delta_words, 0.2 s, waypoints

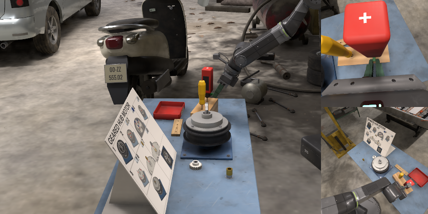R 209 696 1813, -48 86 18, 36 0 93, 7. Base. Camera 806, -2 38 92, 100 4 0

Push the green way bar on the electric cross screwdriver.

R left 8 away 3 tipaway 0 open 17 B500500500
